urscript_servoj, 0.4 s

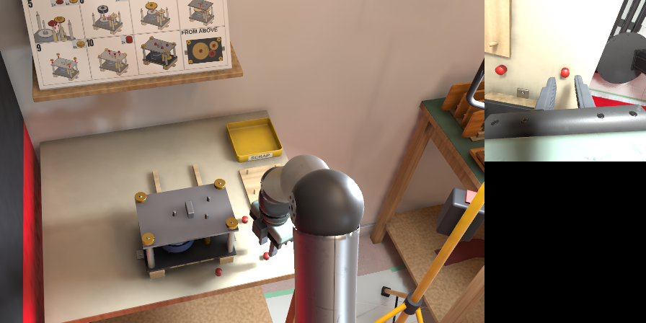R joints 26 28 -2 114 2 38 61, 447 -217 53, 0 0 -100, -100 1 0, 28. Torso joints 531. Base. Camera -40 268 1100, 52 -41 -74, -56 -82 6
servoj([0.4584, 0.4911, -0.0400, 1.9957, 0.0341, 0.6595, 1.0564])
rq_move(190)
set_torso([0.531])
set_base([0.000, 0.000, 0.0000])

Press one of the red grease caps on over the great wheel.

servoj([0.4573, 0.4978, -0.0405, 1.9985, 0.0356, 0.6486, 1.0577])
set_base([0.000, 0.000, -0.0004])
